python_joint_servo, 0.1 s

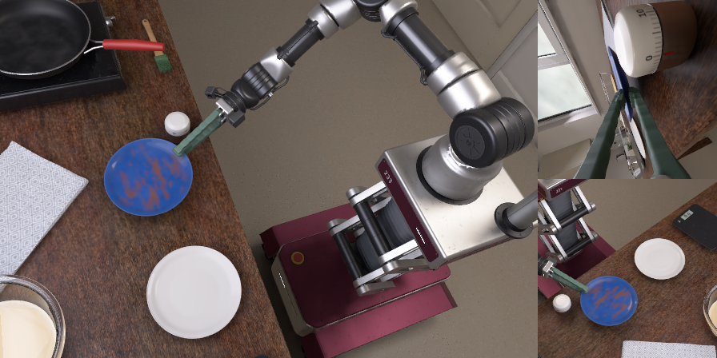R joints 82 81 53 99 67 25 -68, 619 -273 875, 88 39 -28, -26 -12 -96, 3. Torso joints 202. Camera 762 301 1810, -30 -41 -86, -92 35 15
arm.servo_j([1.432, 1.406, 0.917, 1.728, 1.171, 0.438, -1.188])
arm.gripper.move(0.003)
torso.move(0.202)

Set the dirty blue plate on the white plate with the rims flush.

arm.servo_j([1.444, 1.434, 0.927, 1.720, 1.167, 0.469, -1.203])
arm.gripper.move(0.000)
